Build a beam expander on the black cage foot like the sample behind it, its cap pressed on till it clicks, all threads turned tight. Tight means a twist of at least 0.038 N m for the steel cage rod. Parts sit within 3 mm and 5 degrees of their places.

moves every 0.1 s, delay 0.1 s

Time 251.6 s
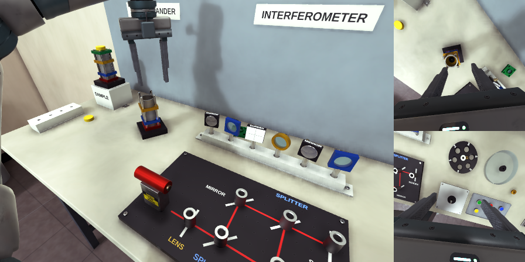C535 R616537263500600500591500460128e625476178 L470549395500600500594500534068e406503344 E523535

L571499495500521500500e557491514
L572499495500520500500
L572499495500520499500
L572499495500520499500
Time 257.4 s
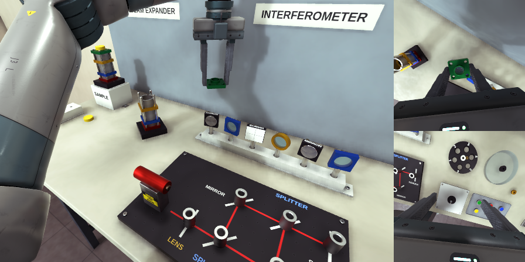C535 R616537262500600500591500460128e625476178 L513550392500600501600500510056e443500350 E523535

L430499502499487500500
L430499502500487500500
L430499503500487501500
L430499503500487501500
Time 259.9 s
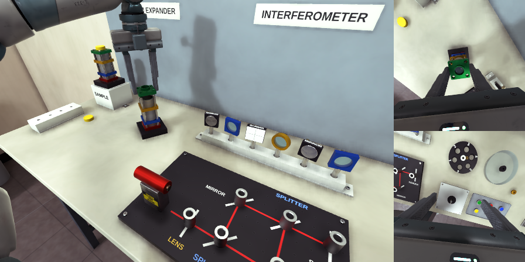C535 R616537263500600500591500460128e625476178 L461557395500600500591500542056e397508341 E523535

L499511499
L500510499
L500506499
hold
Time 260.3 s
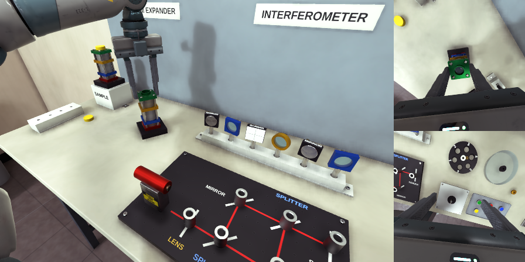C535 R616537263500600500591500460128e625476178 L460561395500600500591500542056e396510342 E523535

hold
L500500499500500500510
L500500499500500500509
hold
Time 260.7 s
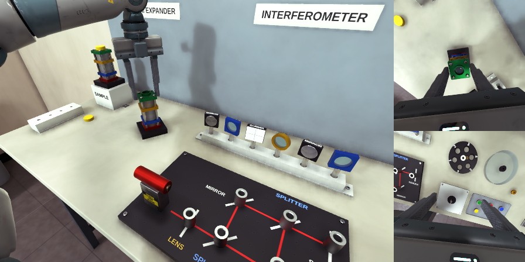C535 R616537263500600500591500460128e625476178 L460561395500600500591500542066e396510342 E523535

hold
L500497499
L499486499
L498472499
L489458502e507483495
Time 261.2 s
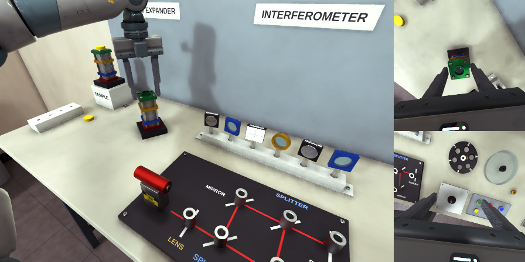C535 R616537263500600500591500460128e625476178 L460561395500600500591500542065e396510342 E523535

L477453505500499500484e504483493
L459464510e494491492
L444479514e484501491
L433492518500499500500e479508491
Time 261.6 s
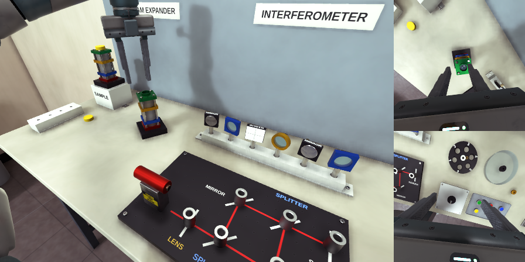C535 R616537263500600500591500460128e625476178 L454547397500600500590500543049e397505340 E523535

L429498519
L429499518500498501500
L430499518
L430500518
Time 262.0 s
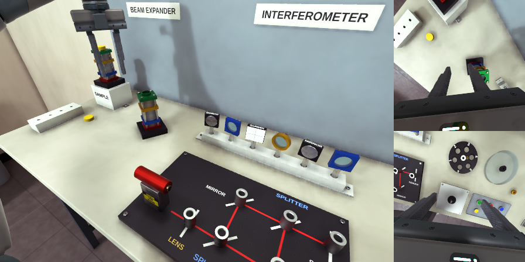C535 R616537263500600500591500460128e625476178 L433546404501600500590499544049e390509337 E523535

L430502518501499501500e491506497
L432510518
L436518516501498501500
L448532513
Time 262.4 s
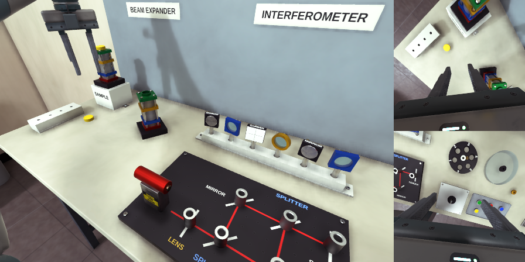C535 R616537263500600500591500460128e625476178 L410547410501600500589499545049e386511335 E523535

L462543510
L478551506
L489555502
L496557500e483525495
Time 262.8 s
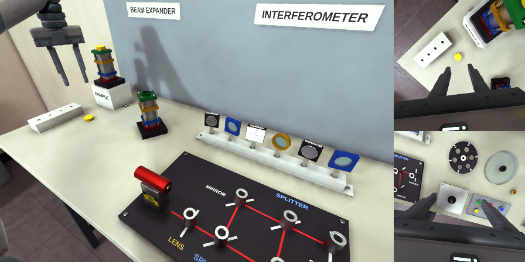C535 R616537263500600500591500460128e626476178 L396559414500600500589500546049e381519335 E523535

L499557499
L500550498
L500540498
L501525499
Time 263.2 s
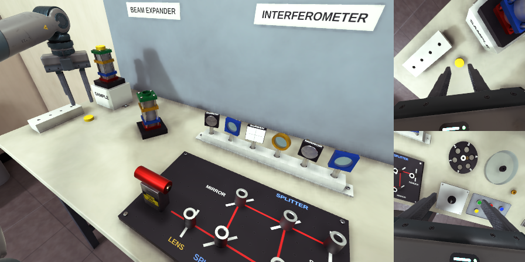C535 R616537263500600500591500460128e626476178 L394578415500600500589500546049e376527333 E523535

hold
L501503499
hold
hold
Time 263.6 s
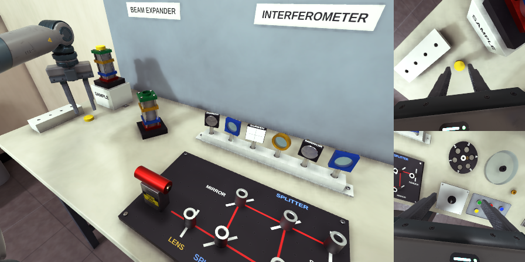C535 R616537263500600500591500460128e626476178 L395585415500600500589500546049e374530333 E523535

hold
hold
hold
hold
L501497499
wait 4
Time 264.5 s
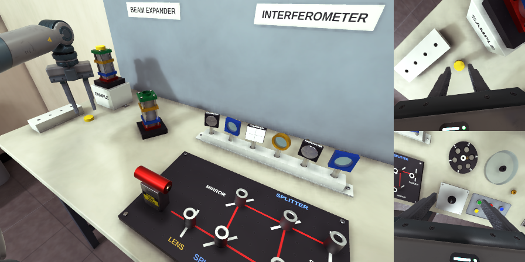C535 R616537263500600500591500460128e626476178 L395584415500600500589500546049e374530333 E523535

L500510498
L500520498
L500526498
L500523499
L500515499
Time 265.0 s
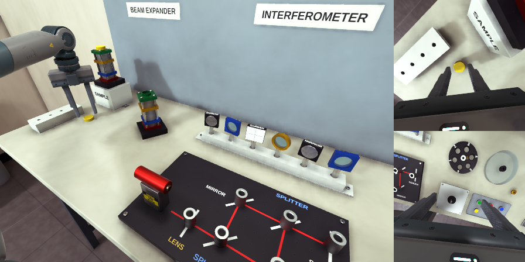C535 R616537263500600500591500460128e626476178 L395590415500600500589500546049e373532333 E523535

hold
hold
L501499498500500500480
hold
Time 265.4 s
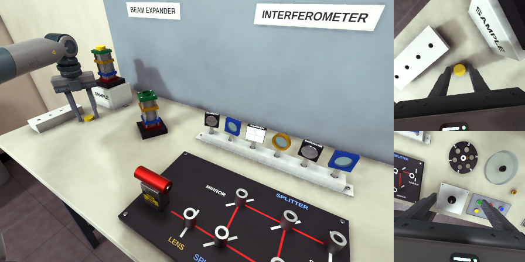C535 R616537263500600500591500460128e626476178 L395594415500600500589500546049e373533332 E523535

hold
L500499499
L500497499500500500494
L500488499
L500476499
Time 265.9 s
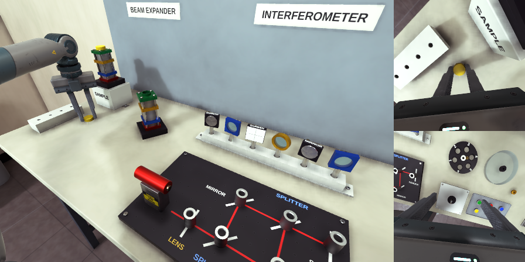C535 R616537263500600500591500460128e626476178 L395594415500600500589500546034e373533332 E523535

L501458499500501500500e508482502
L500444499e512476504
L501434499e516471505
L501431498e519470507
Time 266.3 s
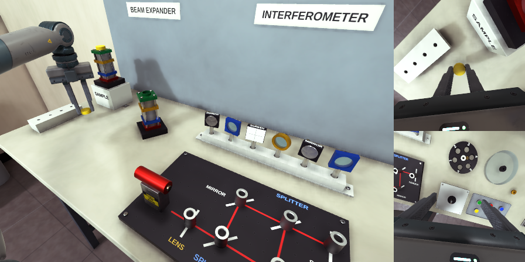C535 R616537263500600500591500460128e626476178 L395583415500600500589500546034e375529333 E523535

L505430497500501500500e521468507
L511432495
L526442491
L541455487500501501500
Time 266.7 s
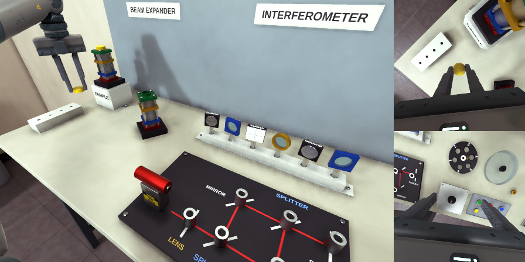C535 R616537263500600500591500460128e626476178 L396561414501600500589499545034e380519334 E523535

L554472483
L562484481
L566494480e510491503
L567498480500501499500e512491505
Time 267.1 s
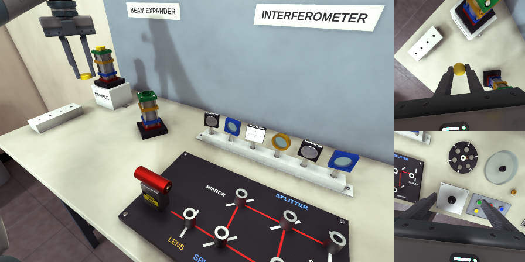C535 R616538263500600500591500460128e625476178 L411549410499600500590501544034e384513335 E523535

L568499480e515490506
L568499479e518490508
L569499479499501499500e522489510
L567500479e524489511
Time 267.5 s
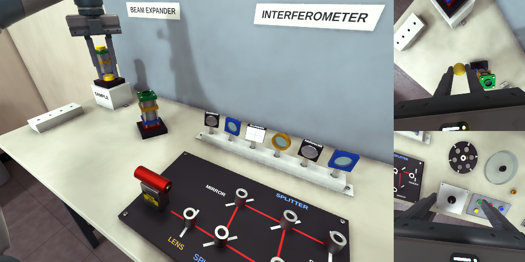C535 R616537263500600500591500460128e625476178 L433549403499600501590501543034e389510336 E523535

L564501481e525490511
L558504483e524492510
L542510487e516497508
L526516491
